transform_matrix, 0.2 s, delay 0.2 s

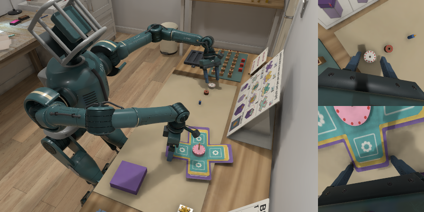R 490 -47 24, -14 -4 -99, 26 -96 0, 110. L 542 466 57, 29 -29 -91, -71 -71 0, 57. Base. Camera 724 -663 837, -31 69 -66, 92 39 -3
right matrix: 0.954 0.264 -0.142 0.490 0.261 -0.965 -0.039 -0.047 -0.147 0.000 -0.989 0.024; gripper: 0.110
left matrix: 0.645 -0.706 0.293 0.542 -0.642 -0.708 -0.293 0.466 0.414 0.001 -0.910 0.057; gripper: 0.057
base: 0.000 0.000 0.000

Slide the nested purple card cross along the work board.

right matrix: 0.954 0.264 -0.140 0.490 0.261 -0.964 -0.039 -0.047 -0.145 0.000 -0.989 0.024; gripper: 0.094
